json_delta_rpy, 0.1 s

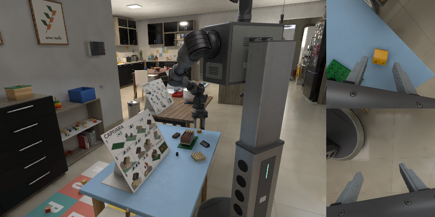R 241 -380 142, 0 0 -100, 78 -63 0, 74. L 405 -22 52, 0 0 -100, -35 -94 0, 51. Base. Camera -670 797 619, 86 -41 -30, -44 -90 -3

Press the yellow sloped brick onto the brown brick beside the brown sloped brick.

{"left": {"position": {"x": 0.4, "y": 0.2, "z": -8.2}}}
